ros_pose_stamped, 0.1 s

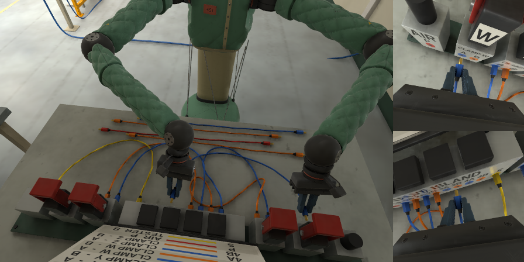R 1021 -52 89, 50 -3 -87, -6 -100 0, 17. L 1007 368 87, 50 6 -87, 11 -99 -1, 17. Base. Camera 1254 53 764, -59 -8 -81, -15 99 1
right_pose: {position: {x: 1.0206, y: -0.0516, z: 0.0890}, orientation: {x: 0.966, y: -0.028, z: 0.257, w: 0.010}}
right_gripper: {position: 0.0169}
left_pose: {position: {x: 1.0074, y: 0.3684, z: 0.0868}, orientation: {x: -0.965, y: -0.054, z: -0.258, w: 0.018}}
left_gripper: {position: 0.0169}
base: {forward: 0.0000, left: 0.0000, turn_left: 0.000}

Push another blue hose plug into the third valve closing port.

right_pose: {position: {x: 1.0265, y: -0.0293, z: 0.0718}, orientation: {x: 0.966, y: 0.006, z: 0.257, w: 0.000}}
right_gripper: {position: 0.0000}
left_pose: {position: {x: 1.0144, y: 0.3712, z: 0.0702}, orientation: {x: -0.966, y: -0.020, z: -0.259, w: 0.007}}
left_gripper: {position: 0.0000}
